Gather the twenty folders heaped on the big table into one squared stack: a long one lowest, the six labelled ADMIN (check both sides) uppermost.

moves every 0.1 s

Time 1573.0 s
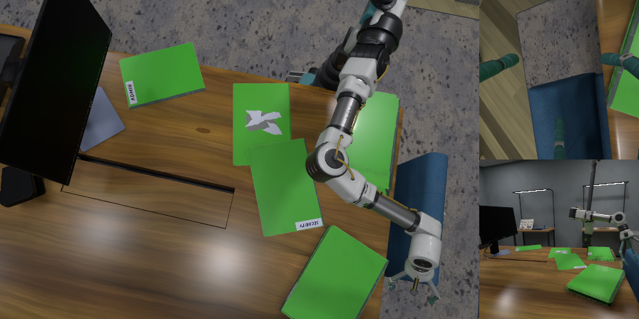C576 R653821220528588462448547571126t500431700i561535699m440535700e565747311

B499502496
B496508486
B492516471
B488525456
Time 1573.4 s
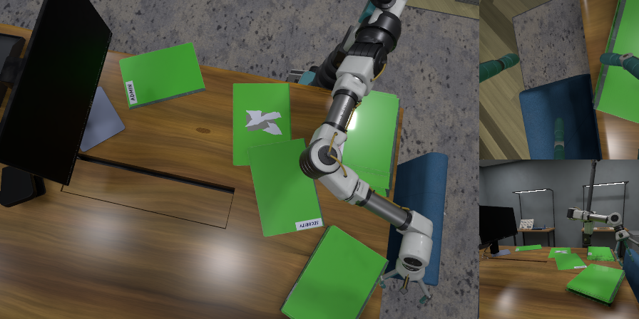C576 R642822221526588461451547574126t500431700i561535699m440535700e559747317

B485532444
B483536436
B483538431
R500500501 B483538430
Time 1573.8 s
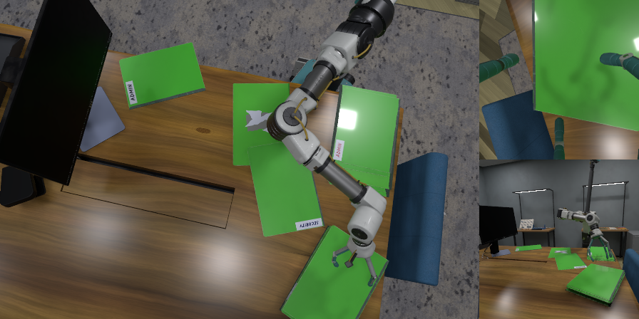C576 R600821238518588456466547581126t500431700i561535699m440535700e536746348

B483536433
B485532441
B488526451
B491519464
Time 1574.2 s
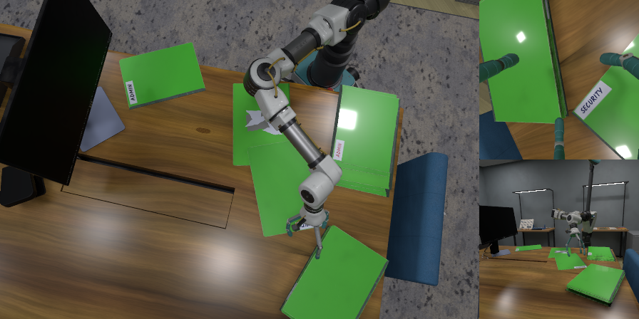C576 R563820261510588454482548586126t500431700i561535699m440535700e520747379

B494511479
hold
hold
hold
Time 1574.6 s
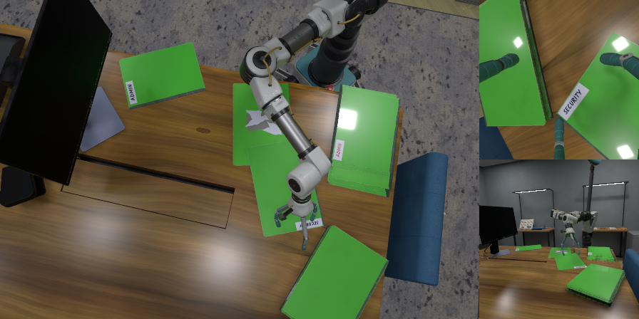C576 R555821265508588454485547587126t500431700i561535699m440535700e517748386

hold
hold
hold
hold
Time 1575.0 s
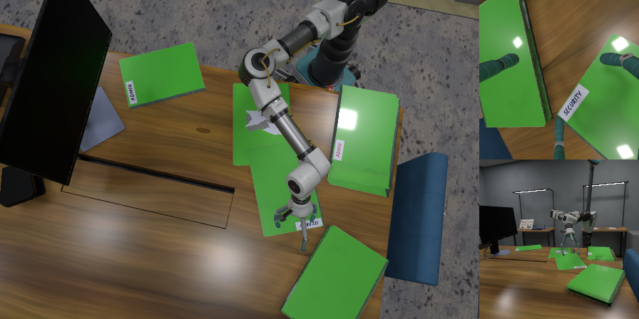C576 R555821265508588454485547587126t500431700i561535699m440535700e517747386

hold
hold
hold
R502510498
R504520493
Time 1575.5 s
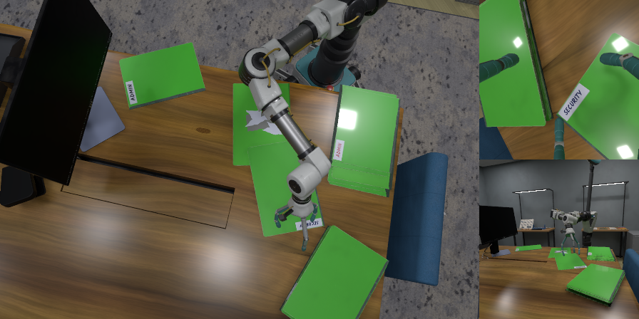C576 R556822265508588453485547587126t500431700i561535699m440535700e517747386

R506534487
R507541483
R507544482
R507543483
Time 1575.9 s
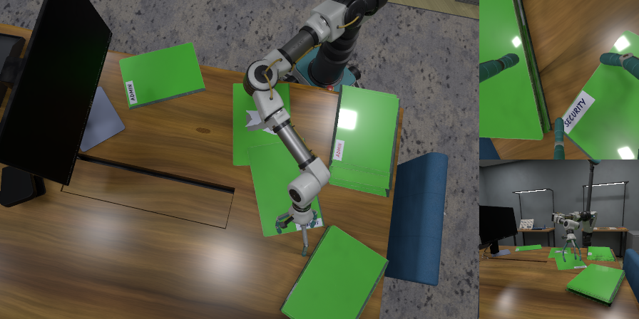C576 R558834260508588454485547587126t500431700i561535699m440535700e521758380

R506537488
R504529494
R502522498
R500517501
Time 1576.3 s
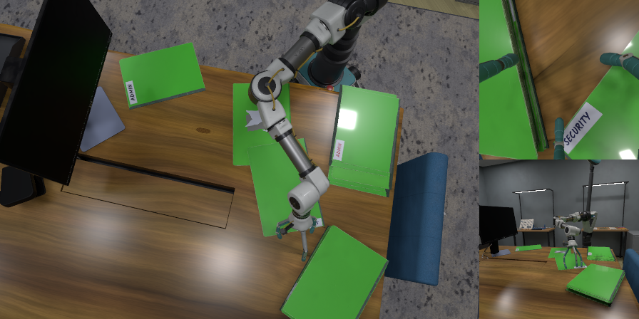C576 R559845256508588454485547587126t500431700i561535699m440535700e524766377

hold
R500505501
R500501502500499500500
hold
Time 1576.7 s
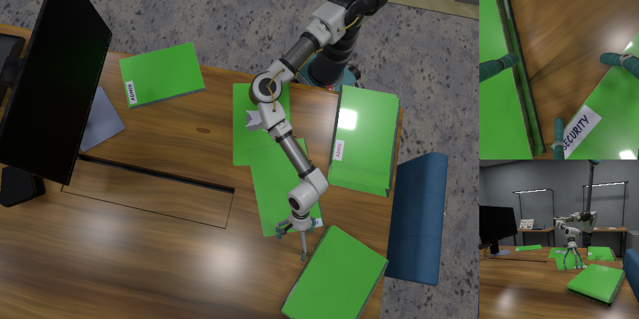C576 R559848256508588454485547587126t500431700i561535699m440534699e525768377

Ri499500501
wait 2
R501500502
R500500504499500500500
R499500508i499501500
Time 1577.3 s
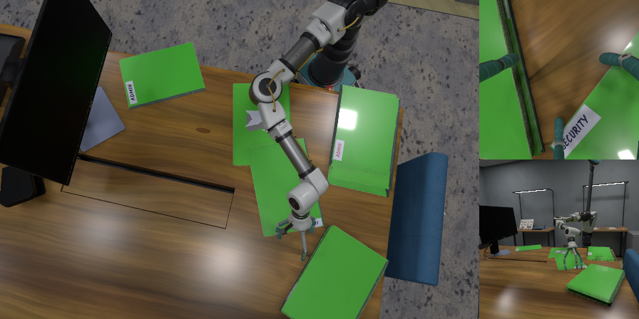C576 R559848256508588454484547587125t500431700i561534700m440534700e525767377

R499500513
R499500518
R500501521
R500501524
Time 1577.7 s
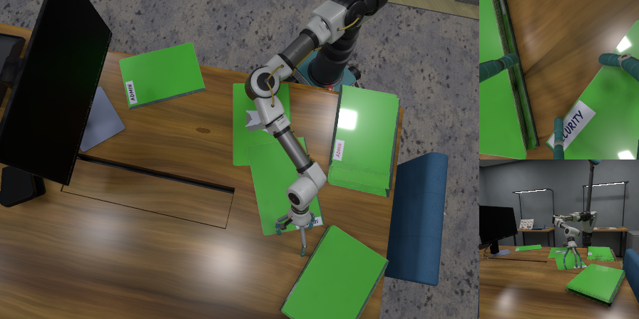C576 R559847261508588453484548587125t500431700i559534700m440534700e522761380

R500501521m500502500
R500501514
Ri501502499
hold
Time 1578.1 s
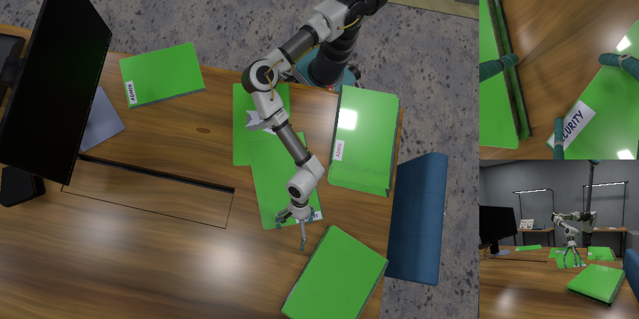C576 R559848266508588453484547587125t500431700i560534700m440534700e520755382

Rm500503500
R500500502
Ri500502500 B499501500
B494504500
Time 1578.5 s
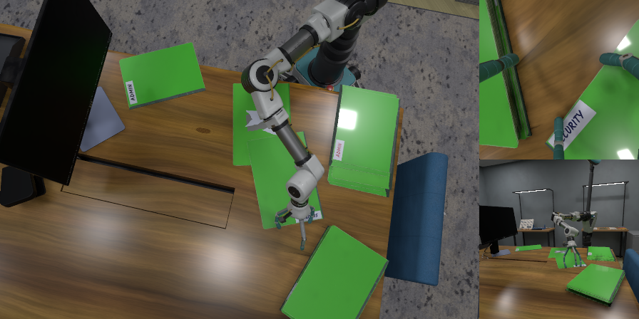C576 R559848266509588453484547587125t500431700i560534699m440534700e520755382

Rm499504500 B488509500
B486511500
Ri500503501 B491507500
hold
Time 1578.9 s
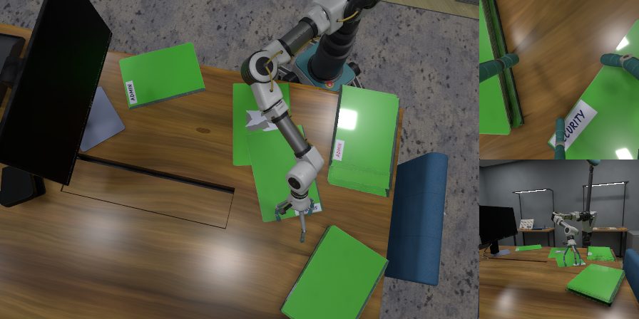C576 R559847273508588453484548587127t500431700i560536700m440537700e520755388

Ri500499500m500500499 B500500500
Rm500498500
B499501500
Ri501500500m501498501 B498502500
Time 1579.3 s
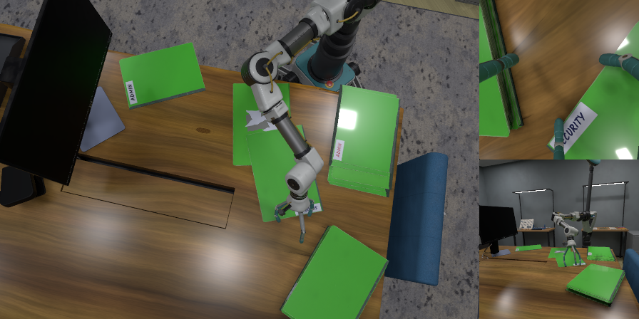C576 R558848272509588454484547587126t500431700i559534699m439535699e520755388

Ri501500500 B497502500
B497503500
Rm501501500 B496503500
B496503500
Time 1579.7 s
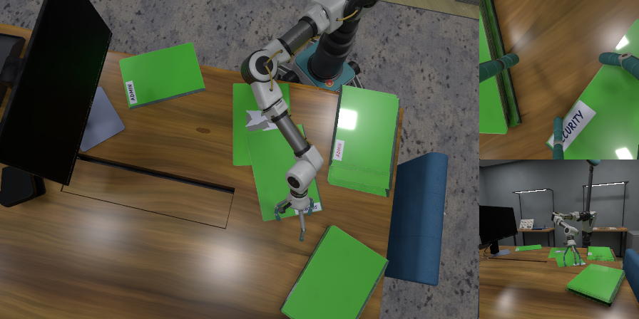C576 R558848274508588454484547587124t500431700i560533699m440533700e520755390

Ri500502500m500503500 B495503500
B495504500
Ri500502500 B495504500
Ri500502500m500503499 B495504500
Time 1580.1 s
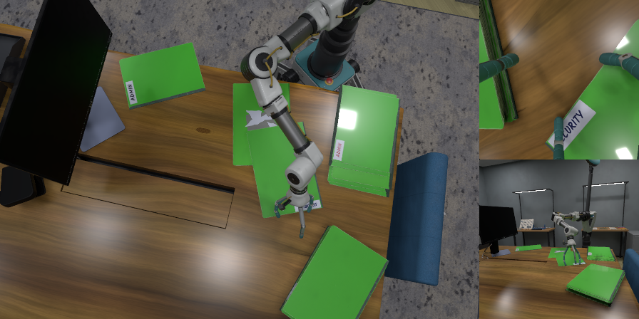C576 R558847277508588453484547587125t500431700i560534699m441534700e519755393

Ri500502500 B494505500
Rm499503499 B493505500
B493505500
Ri500502500m499502500 B493505501
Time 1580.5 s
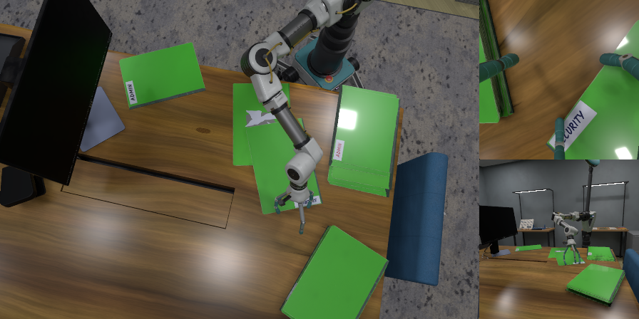C576 R558847281508588453484547587126t500431700i560535699m440535699e519755396

B493506500
B492506500
B492506500
Rm499501501 B492506500
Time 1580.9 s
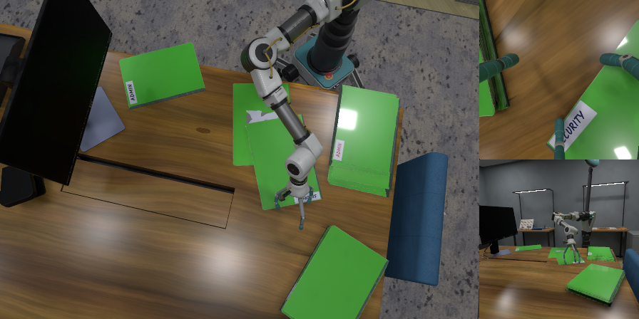C576 R558847285508588453484547587126t500431700i560535699m440535699e519755400

B492506500
B492506500
B491506500
B491506500
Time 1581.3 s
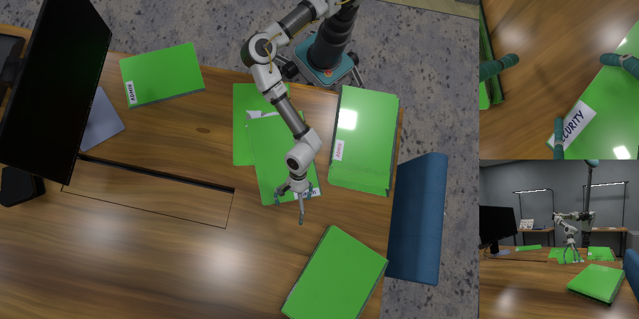C576 R558847290508588453484547587126t500431700i560535699m440534700e519755405

B491507500
B492507500
Rm500503499 B492507500
B491506500
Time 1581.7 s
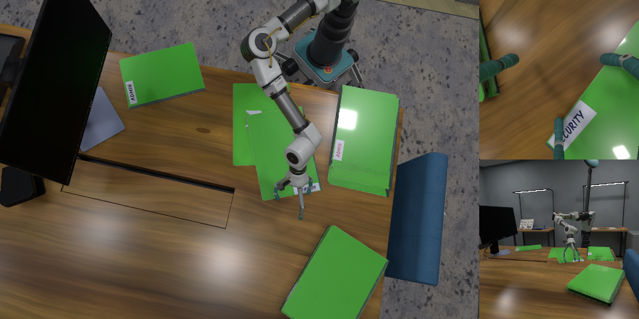C576 R558847294508588453484547587126t500431700i560535699m440534700e519755410

B491506501
B492506501
B492507500
B492507500
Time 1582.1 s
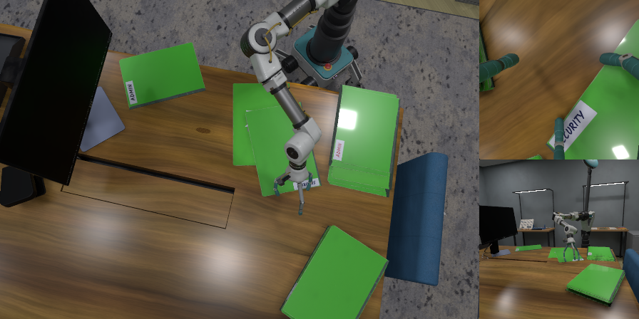C576 R558848299508588454484547587126t500431700i560534699m440535699e519755414

B492506500
B492506500
B492506500
B492505500
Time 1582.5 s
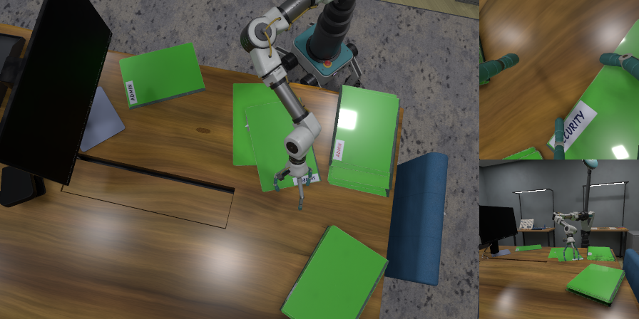C576 R558847303508588454484547587126t500431700i560535699m440535699e519755419

B493505500
Rm499501501 B494505500
B494505500
Ri499501501 B494505500
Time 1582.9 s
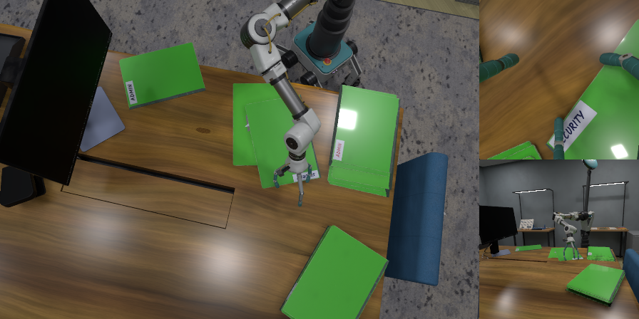C576 R558847307508588453484547587126t500431700i560534699m440534700e519755422

Rm500502500 B494504500
B494504500
Ri500502500 B495504500
B496504500
